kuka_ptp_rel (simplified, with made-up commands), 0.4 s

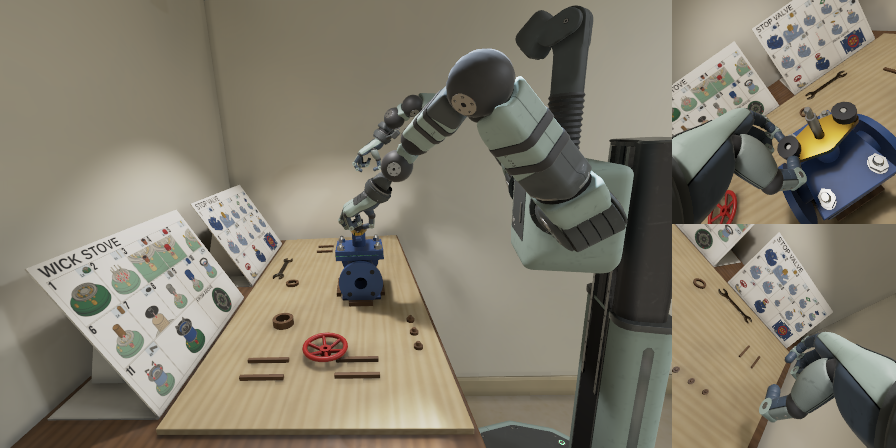R joints 157 35 31 86 45 -33 -50, 559 -285 300, 0 0 -100, 98 22 0, 22, tips 14 15 90, 13 64 91, 5 37 62, -8 34 56. L joints 145 25 52 117 50 1 22, 506 78 190, 7 -34 -94, -97 -26 2, 13, tips 15 -21 91, 14 -55 92, 5 -37 54, -8 -36 48. Torso joints 673. Base. Camera 284 876 417, 32 -92 -24, -95 -31 -6

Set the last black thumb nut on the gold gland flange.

R: GRIP(22.3)
L: PTP_REL {A1 -0.04, A2 -0.23, A3 -0.12, A4 0.20, A5 -0.27, A6 0.71, A7 -0.78}
L: GRIP(17.1)
L: SET_thumb({thumb_x -0.8, thumb_y 4.0, thumb_z 0.7})
L: SET_index({index_x -0.6, index_y -4.7, index_z 0.2})
